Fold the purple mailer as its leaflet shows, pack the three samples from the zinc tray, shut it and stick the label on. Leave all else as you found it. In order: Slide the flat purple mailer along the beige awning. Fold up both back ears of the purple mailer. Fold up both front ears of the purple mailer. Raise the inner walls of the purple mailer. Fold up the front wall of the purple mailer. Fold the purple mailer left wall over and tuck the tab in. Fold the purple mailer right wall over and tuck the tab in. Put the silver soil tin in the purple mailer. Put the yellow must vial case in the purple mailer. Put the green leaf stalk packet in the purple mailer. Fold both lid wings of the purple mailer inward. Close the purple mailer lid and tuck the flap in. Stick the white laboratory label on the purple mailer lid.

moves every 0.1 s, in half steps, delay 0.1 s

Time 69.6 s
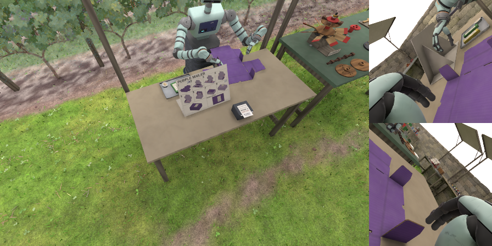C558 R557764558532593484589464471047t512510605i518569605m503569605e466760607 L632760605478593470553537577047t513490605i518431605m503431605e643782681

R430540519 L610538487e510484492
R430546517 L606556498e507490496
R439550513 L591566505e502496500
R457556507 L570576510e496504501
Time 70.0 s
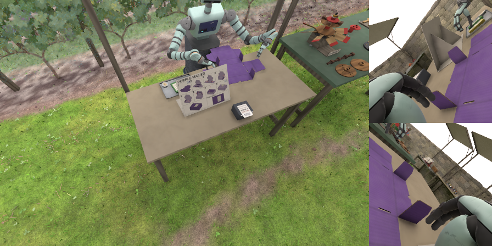C558 R542772562535592486586462467047t512510605i518569605m503569605e451767615 L656767602477592469552539576047t513490605i518431605m503431605e646777680

R472554502 L549574510e492510500
R484544499 L528562506
R492528500 L513542505
R497510503 L503520503
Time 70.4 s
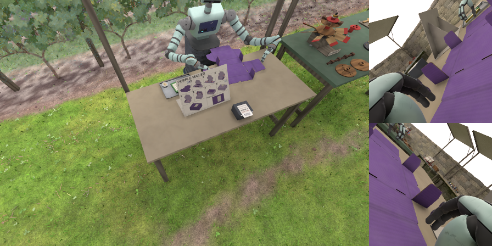C558 R535784562535593486586462467047t512510605i518569605m503569605e447772622 L668782604477592469552539576047t513490605i518431605m503431605e646779681

R498500502
L498498502
hold
hold
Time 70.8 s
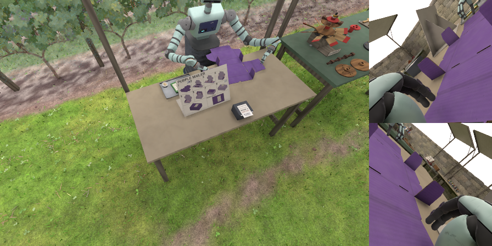C558 R534785562535593486586462467047t512510605i518569605m503569605e447773622 L669785604478593469552538576047t513490605i518431605m503431605e645780681

hold
R501496504
hold
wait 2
R493506508500504500500 L497504486500504500500
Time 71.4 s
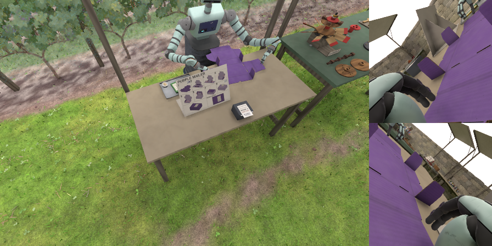C558 R534785562535593486587462467047t512510605i518569605m503569605e447773622 L669785604478593469552538576047t513490605i518431605m503431605e645780681

R488514513500508500500 L494512473500508500500
R492520510500506500500 L491518479500506498500
R499520504 L492518493
R507512505 L492512500500500500500
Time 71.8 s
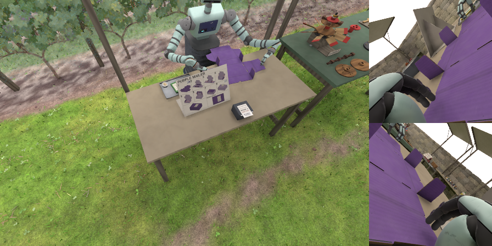C558 R533788564534593485585462464047t512510605i518569605m503569605e445775625 L668788600477593470556538574047t513490605i518431605m503431605e644778677

R513512503t501499500 L487508497
R517510503t503498500 L484508493t502501500
R516508501t505499500 L484506493t503502500
R516504501t506499501 L487500497t504502500
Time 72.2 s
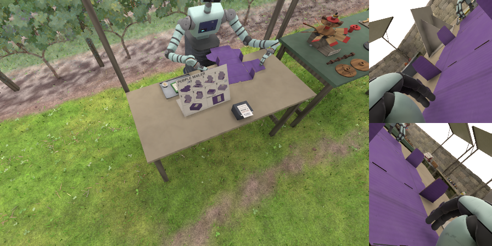C558 R535789565534593485585463464046t509510604i518569605m503569605e446775624 L666789599478593470556537574046t510490604i518431605m503431605e643779677

R513496503t507499501 L489494498t505501501
R511486504 L491484498t505501501
R509474504t506499501 L490472500
R510462508 L486460501
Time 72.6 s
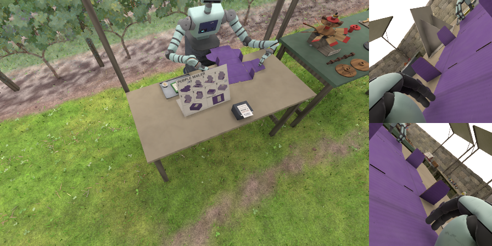C558 R537788565534593485586463463048t514508604i518569605m503569605e447775623 L664788598478593471556537574049t513492605i518431605m503431605e643780677

R514458509t502502500 L484456501t501498500e497490488
R522454508 L477454499
R526452509t500503500 L470452494t501497500
R533446509t500503500 L465446491
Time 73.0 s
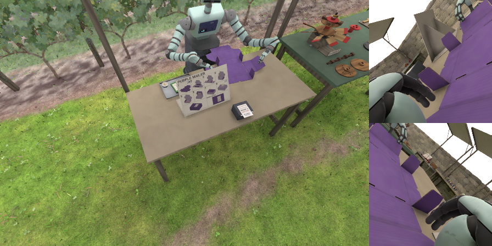C558 R541780566534593485585463464049t515507605i518569605m503569605e449771620 L660779598477593470556537574049t514492605i518431605m503431605e643778676

R535446511t500503500 L464446493t501497500
R522464508t500504500 L477466497
Rt500504500 L492486500t500496500
R500496502t499504500
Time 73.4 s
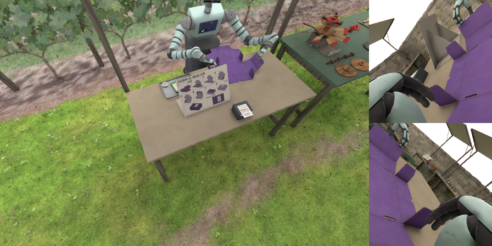C558 R547770568534593485585463464048t514508605i518569605m503569605e453766615 L654770596478593470556537574048t514492605i518431605m503431605e644776675

hold
hold
hold
R509488504 L488488501
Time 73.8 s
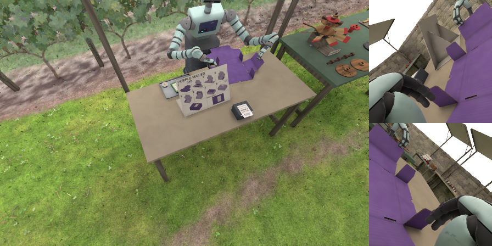C558 R547770568534593485585462464047t512510605i518569605m503569605e453766614 L654769596477593470556538574047t513491605i518431605m503431605e644776675

R520478508 L477478497
R531468510 L466468493
R541462512e542492479 L457462491e489494478
R552464515t502502500 L446464489e482498475
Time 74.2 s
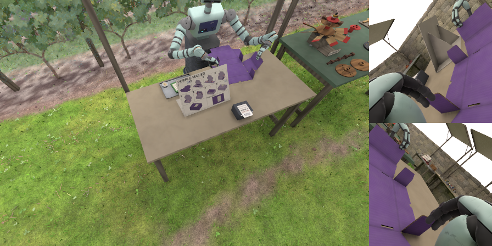C558 R551766569534593485585463464047t512510605i518569605m503569605e456764612 L650766595477593470556537574047t512490605i518431605m503431605e644775674

R559472518 L438472487
R557480516 L442482486
R548488514t502501500 L451488490
R528494508 L471494496
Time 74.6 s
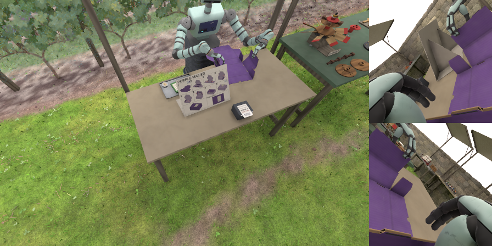C558 R563760572534593485585463464046t512510605i518569605m503569605e467762607 L638760592478593470556537574047t512490605i518431605m503431605e641775670

hold
hold
R498498502
R497496503i500497500m500497500 L500494502t501500500i500503500m500503500
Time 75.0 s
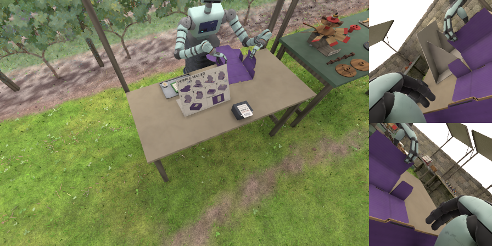C558 R567760573534593485585463464046t513510605i518569605m503569605e470762607 L634759591477593470556537574046t512489605i518431605m503431605e640776669

R488482501500502498500t501500500i500495500m500495500 L509482504i500508500m500508500
R477466497t500499500i500495500m500495500 L522466506i500512500m500512500
R469446497i500495500m500495500 L528446508500502500500t500499500i500512500m500512500e522460487
R466434495t500508499m500499499 L531434512t500496500i500501500m500499500e524452487
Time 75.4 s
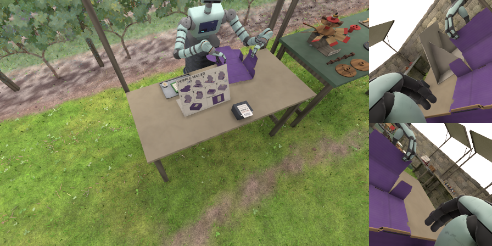C558 R565756572535592484585462463043t513510605i518565605m503565605e468760606 L637756591477593470556538574040t513490605i518438605m503438605e642773669

R475430489t501520497i500491498m500496499 L522430516t501486498i500503498m500499499
R488436482498498502500t502529493i500486496m500494498 L503436524t502475495i500509497m500501498
R513468473493488514500t502527492i499483495m500490498 L454466545500498498500t502473493i499515495m500508497
R536504466484476528500t499492502i500506502m500501501 L405500561502496498500t502479494i499513497m500509498e498542529
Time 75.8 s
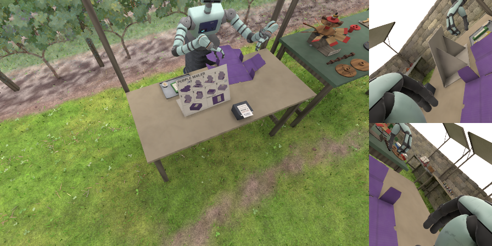C558 R560743569534593484585462464021t513525602i518556604m504561604e466750604 L641742594477593470556537574024t513479603i518445604m503441604e648763669

R551520460479466537500 L382516570504496499500t499508504i500496503m500501502e490552531
R554526458476462540500 L378520571t498510505i501493504m500501502e488544529
R556526457474462540500 L379532565502500500500i501495502m500497502e480544523
R553528460474464540500i500501500 L383550556502500500500i501498500m500501500e467554517
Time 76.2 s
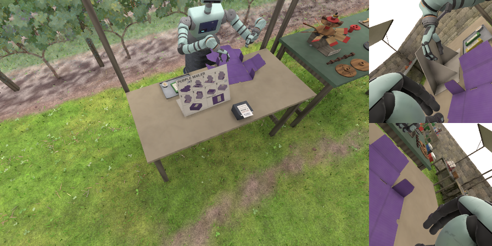C558 R569746560515596477598482490028t513520604i517561606m503561605e482742600 L618745608480594471555535576011t514471603i517449605m503446605e648772676

R545538464477468536500 L392574540502500502500m500501500e443574520
R534550470482474529500 L405596525e419590532
R516566480487486517500 L430614515e399600554
R500576490 L453620510e393594574
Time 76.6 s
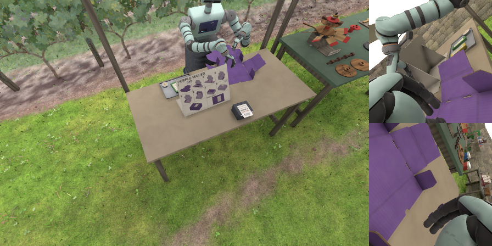C558 R579755551497593463599509515032t512517604i518561606m503562605e501736601 L595761616480594472554534577014t513473604i518447605m503447605e636788681

R493568495 L471608508e408570575
R493550497 L483586506e431544562
R496526499 L492560502e455524540
L498538502e475514526
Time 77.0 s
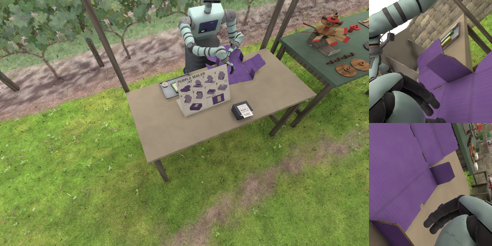C558 R579770549496592461598511516032t512517604i518561606m503562605e501743602 L588785618480594472554535577014t513474604i518447605m503447605e616804697

L500524502e485508516
L500516502
L498516498t500503501
Lt501506502
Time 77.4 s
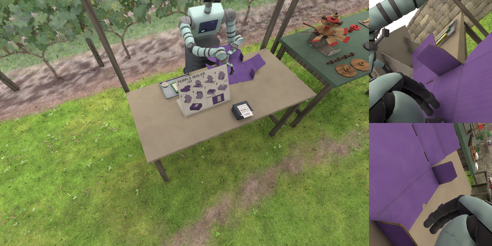C558 R579770549496592460598511516032t512517604i518561606m503562605e501744602 L588790618480594472554535577010t512469603i518447605m503447605e613805701

Lt501508503
Lt501512504
Lt501513504
Lt501515504
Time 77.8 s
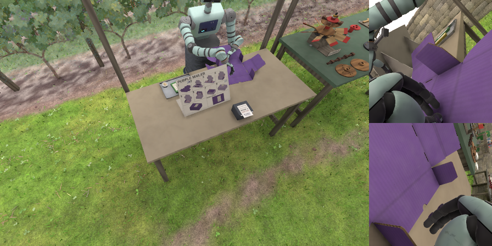C558 R579771549496592460598511516032t512517604i518561606m503562605e502744603 L588791618480594472554535577007t513467602i518447605m503447605e613805701

L497510497t501516504
R496496499 Lt501517504
Lt501519505
Lt501520505
Lt501521504
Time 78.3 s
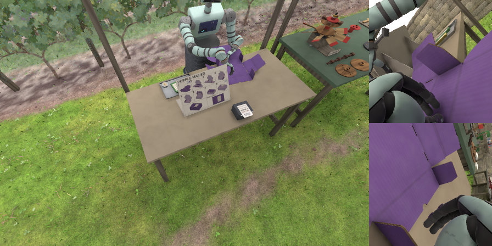C558 R578770549496592460598511516032t512517604i518561606m503562605e501744602 L588790618480594472554535577008t513468603i518447605m503447605e613805701

Lt502522503
R499508494t500505500i500494500m500495500 Lt502523503
R499524484 L498512498t502524503
R497534478t500505500i500494500m500495500 Lt502525503
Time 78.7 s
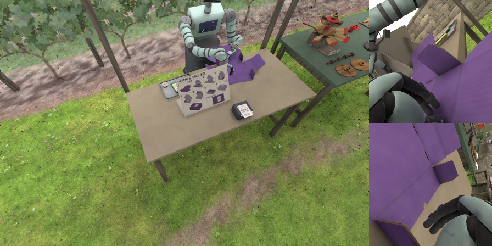C558 R578772548496592460598511516028t512519604i518559606m504560605e502744603 L588790618480594472554535577009t513469603i518447605m503447605e613805700

R498532480500498500500t500504500i500494500m500495500 L500510498t502526503
R497526484t500504500i500494500m500495500 Lt502527503
R497518488t500504500i500494500m500495500 Lt502527503
R501508494t500504500i500494500m500495500 Lt502528502
